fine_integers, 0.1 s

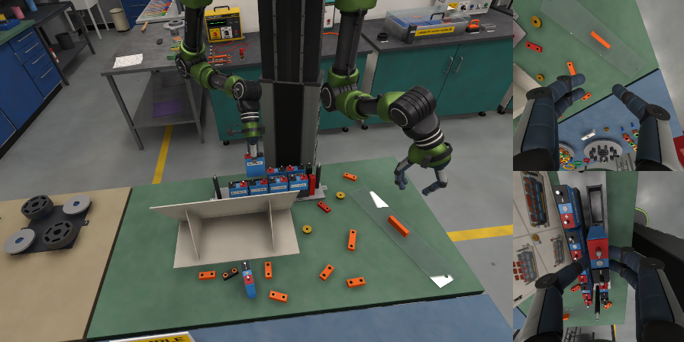R 228 -63 184, 0 0 -100, -93 -37 0, 19, tips 0 -17 144, 12 19 146, -12 20 146. L 342 439 267, 0 0 -100, 31 95 0, 39, tips 0 29 145, 12 -27 147, -12 -27 147. Base. Camera 967 227 859, -68 -26 -69, -29 95 -7
22783,-6326,18398,26014,-17573,68,1945,0,-1704,14430,1152,1947,14626,-1152,1955,14612,34218,43922,26675,4897,31015,41,3904,0,2882,14529,1152,-2728,14692,-1151,-2737,14679,0,0,0

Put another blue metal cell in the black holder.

22546,-6303,15265,26033,-17575,16,447,0,905,13125,1151,-444,13625,-1152,-431,13524,34245,43976,26642,4898,31022,23,3870,0,2846,14543,1152,-2786,14685,-1152,-2747,14673,1,3,-2
